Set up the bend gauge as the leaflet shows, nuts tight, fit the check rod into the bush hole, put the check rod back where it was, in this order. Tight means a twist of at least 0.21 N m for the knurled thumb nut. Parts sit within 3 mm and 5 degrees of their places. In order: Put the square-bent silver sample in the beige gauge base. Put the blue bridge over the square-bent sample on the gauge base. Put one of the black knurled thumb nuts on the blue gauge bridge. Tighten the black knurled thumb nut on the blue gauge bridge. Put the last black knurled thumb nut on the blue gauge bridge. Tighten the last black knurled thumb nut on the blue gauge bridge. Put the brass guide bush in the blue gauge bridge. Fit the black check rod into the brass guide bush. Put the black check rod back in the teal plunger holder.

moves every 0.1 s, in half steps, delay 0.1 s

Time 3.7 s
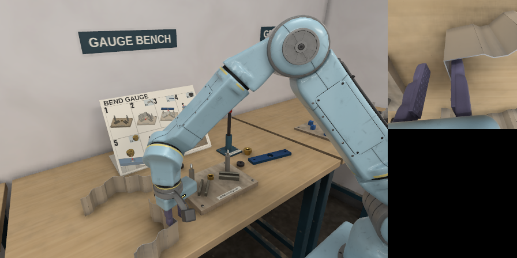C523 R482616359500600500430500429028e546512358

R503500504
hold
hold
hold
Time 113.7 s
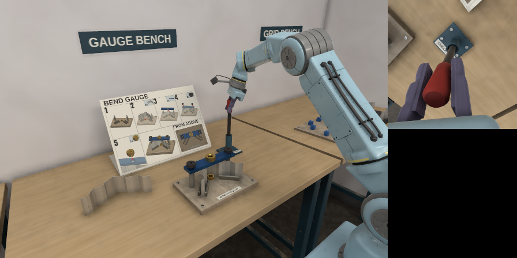C523 R532580476465594498493500600031e570517399

R500498500500500500528
hold
hold
hold
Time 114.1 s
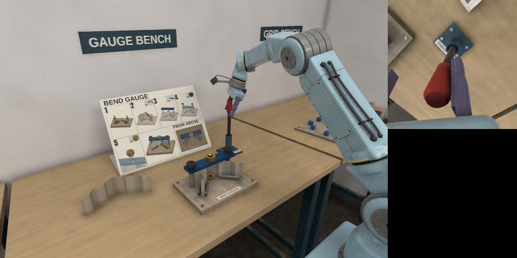C523 R532579476466594498493499600072e570517399

R500498500
R501488503
R500474504
R500446504
R502420501
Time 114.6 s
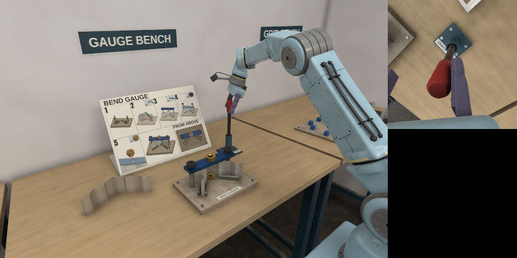C523 R532575477466594498493500600072e571517399

R508408488
R514412471
R523432451
R532456438
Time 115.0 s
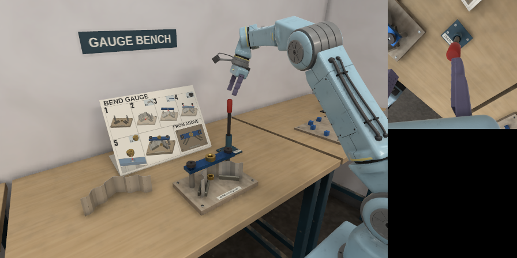C523 R535555471466594498493499600072e575511393

R530478441
R523492458
R511500479
hold
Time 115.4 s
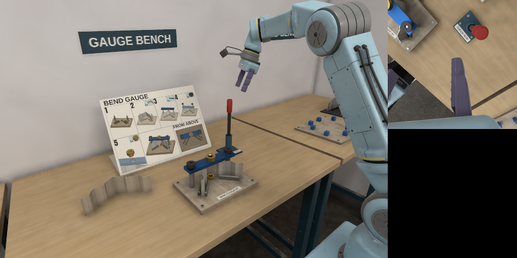C523 R540552462465594498493499600072e579504384

hold
hold
hold
hold
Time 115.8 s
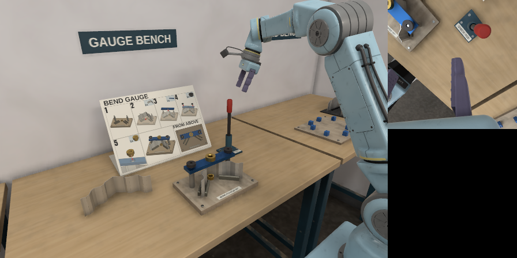C523 R540552461466594498493499600072e579504383

hold
hold
hold
hold
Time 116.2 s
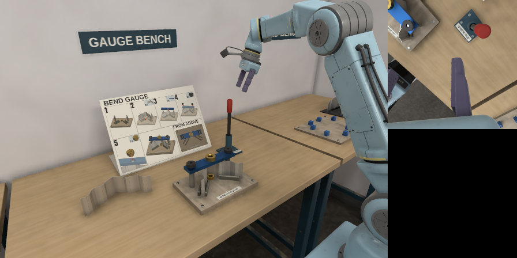C523 R540552461466594498493500600072e579504383

hold
hold
hold
hold
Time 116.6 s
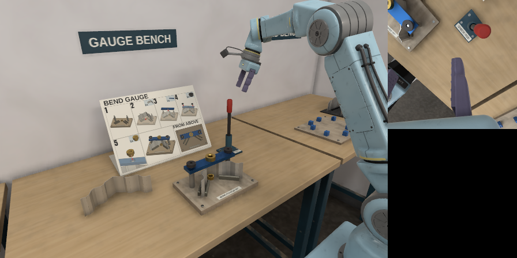C523 R540552461466594498493500600072e579504383

done
